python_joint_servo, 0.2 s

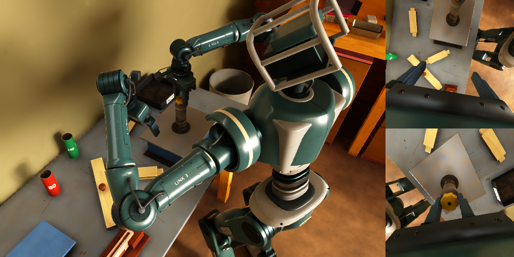R joints 114 -13 -98 73 -64 84 167, 380 156 248, 1 1 -100, 100 10 1, 38. L joints 92 102 -53 121 -54 107 -36, 260 383 342, 14 -31 -94, -92 -40 0, 110. Torso joints 383. Base. Camera -364 644 991, 57 -42 -71, -58 -82 2
right.servo_j([1.989, -0.223, -1.717, 1.274, -1.113, 1.463, 2.920])
right.gripper.move(0.038)
left.servo_j([1.600, 1.788, -0.919, 2.109, -0.946, 1.868, -0.626])
left.gripper.move(0.110)
torso.move(0.383)
base.move(0.000, 0.000, 0.000)

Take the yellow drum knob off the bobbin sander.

right.servo_j([1.989, -0.223, -1.717, 1.273, -1.114, 1.463, 2.921])
right.gripper.move(0.000)
